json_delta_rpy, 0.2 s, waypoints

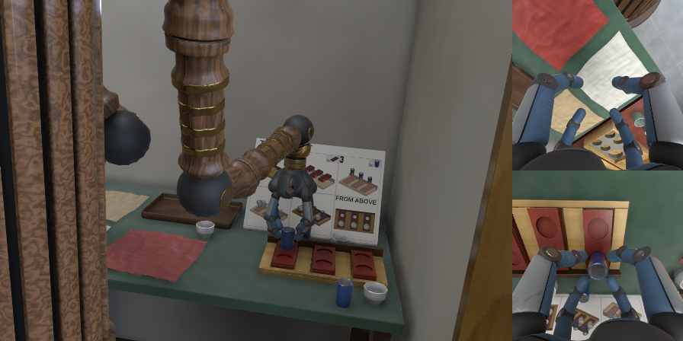R 625 -268 85, 0 0 -100, 56 83 0, 60, tips 0 -40 179, 39 0 179, 0 40 179, -40 0 179. L 449 301 199, 0 -1 -100, -98 -18 0, 79, tips 0 50 179, 49 0 179, 0 -49 179, -49 0 179. Base. Camera -587 -576 617, 91 31 -28, 34 -94 6

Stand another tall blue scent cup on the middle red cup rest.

{"right": {"position": {"x": 1.2, "y": -0.1, "z": 18.5}, "thumb": {"thumb_x": 0.0, "thumb_y": -0.1, "thumb_z": 0.0}, "index": {"index_x": 0.1, "index_y": 0.0, "index_z": 0.0}, "middle": {"middle_x": 0.0, "middle_y": -0.1, "middle_z": 0.0}, "ring": {"ring_x": -0.1, "ring_y": 0.0, "ring_z": 0.0}}, "left": {"position": {"x": -0.1, "y": -0.1, "z": 0.0}, "grip": 0.41, "thumb": {"thumb_x": 0.0, "thumb_y": 0.0, "thumb_z": 0.1}, "index": {"index_x": 0.4, "index_y": 0.0, "index_z": 0.1}, "middle": {"middle_x": 0.0, "middle_y": -0.4, "middle_z": 0.1}, "ring": {"ring_x": -0.4, "ring_y": 0.0, "ring_z": 0.1}}}
